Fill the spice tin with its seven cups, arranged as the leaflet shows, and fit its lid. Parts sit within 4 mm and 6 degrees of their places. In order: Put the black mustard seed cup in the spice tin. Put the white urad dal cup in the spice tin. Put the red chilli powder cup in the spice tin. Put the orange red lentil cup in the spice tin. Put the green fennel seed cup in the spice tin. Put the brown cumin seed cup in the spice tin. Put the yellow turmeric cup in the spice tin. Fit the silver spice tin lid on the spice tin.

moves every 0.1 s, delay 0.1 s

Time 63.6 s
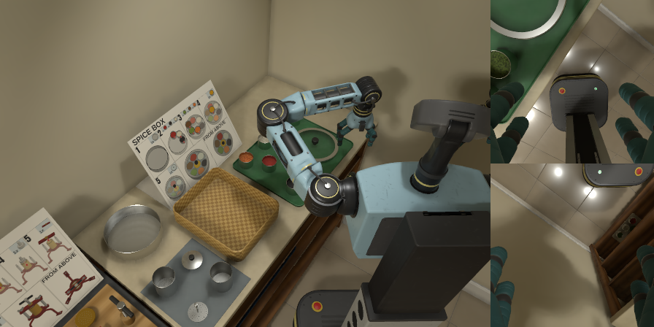C549 R680727463500600500400500501112t519434631i519566631m481566631r481434631e727681403 L587740483505599509600496492080t519547631i519451632m481451632r481549632e512694456

L434526496514512492500t500489500i500511500m500511500r500489500
L435525495514512491500t500489500i500511500m500511500r500489500
L435525494513511490500t500488500i500511500m500511500r500489500
L435526490512510490500t500488500i500512500m500512500r500488500
L437527486511510491500t500487500i500512500m500512500r500488500
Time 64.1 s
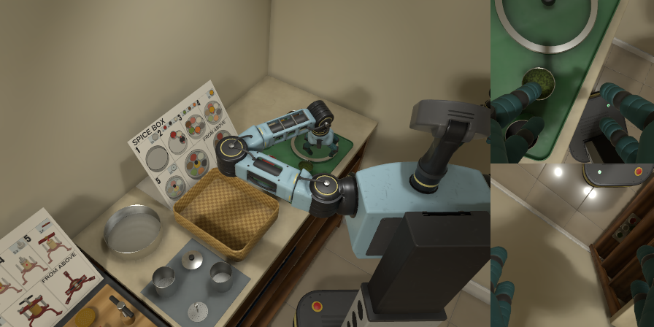C549 R679727463500600500400500501112t519434631i519566631m481566631r481434631e727681403 L560751482521594527595486472048t519530632i519466632m481466632r481534632e483705427

L443532483510509492500i500513499m500513499r500487499
L453537482509507493500t500494499i500509499m500509499r500492499
Re500499500 L469536486506504495500t500496500i500506500m500506500r500494500e501502454
L483530492503502497500t500498500i500502500m500502500r500498500
L494519497501501499500t500494498i500508497m500508497r500491497
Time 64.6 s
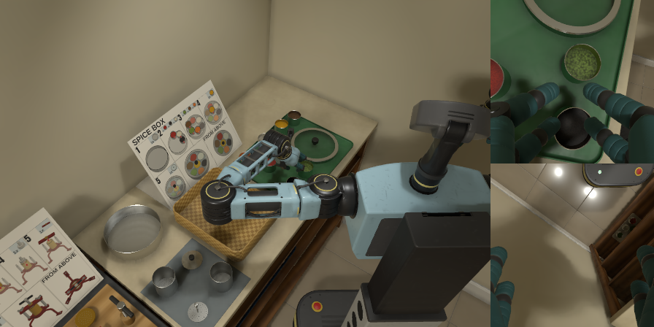C549 R679727463500600500400500501112t519434631i519566631m481566631r481434631e727680403 L538765477537585537589480458019t519517631i519481631m481481631r481519631e477707393

Lt500499500i500503500m500503500r500497500
Lt500496498i500507498m500507498r500494498
Lt500502501i500499501m500499501r500501501
hold
Lt500503501
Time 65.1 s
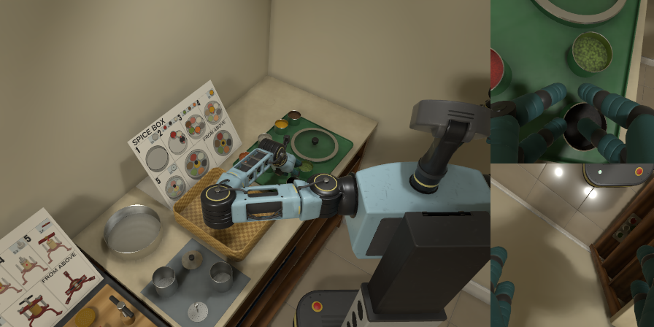C549 R679727463500600500400500501112t519434631i519566631m481566631r481434631e727680403 L536770476538585537588479457009t519512630i519487630m481487630r481513630e477708391

hold
L500499499
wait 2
L499503498
L497509498
L495516498
